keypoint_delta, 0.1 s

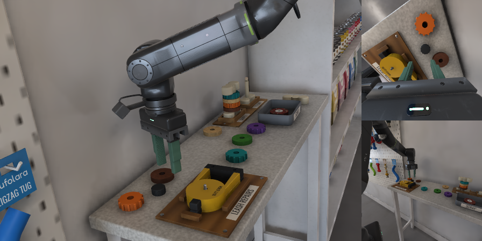R -65 347 711, 0 100 0, -60 1 80, 46. Base. Camera 416, -4 34 94, 99 11 0

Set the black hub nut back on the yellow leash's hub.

R476506496513501515486501487 B500500500
